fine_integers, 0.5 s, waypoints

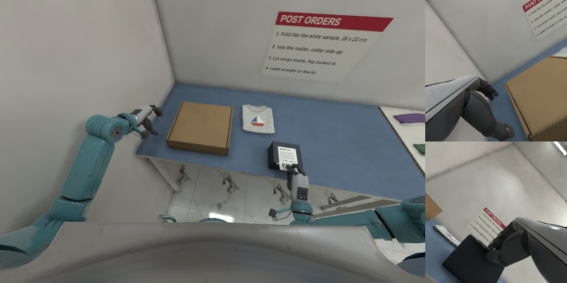R 350 -310 81, 85 -16 -50, 49 -9 87, 0, tips 15 36 125, 22 51 126, 4 52 126. L 514 239 164, 28 -21 -94, -96 4 -29, 71, tips 15 -4 125, 21 -89 125, 5 -90 126. Base. Camera 117 1 620, 56 1 -83, 1 -100 0
35010,-30980,8051,16910,14110,8140,48,1510,3613,12481,2158,5084,12575,377,5240,12591,51356,23919,16361,-20695,22194,-5315,7054,1532,-374,12453,2123,-8902,12514,456,-8955,12558,0,0,0

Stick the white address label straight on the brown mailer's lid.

35021,-30996,8680,16950,14173,8092,0,1618,4819,12111,2012,4117,12220,477,4737,12388,51378,23909,16360,-20696,22195,-5312,7076,1511,-318,12452,2130,-8923,12513,462,-8914,12548,0,-8,0
